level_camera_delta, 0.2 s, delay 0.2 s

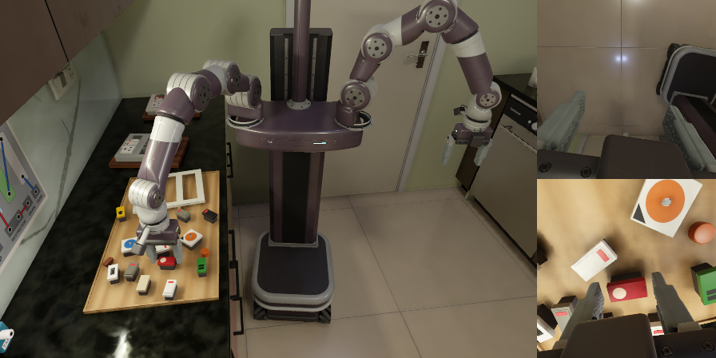R -290 723 605, 0 100 1, 100 0 -2, 59. L 612 633 913, 0 100 0, -100 0 6, 94. Base. Camera 770, -1 61 79, 100 2 0

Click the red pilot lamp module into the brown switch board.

R500502500500500500460 L500500500500500500500 B500500500
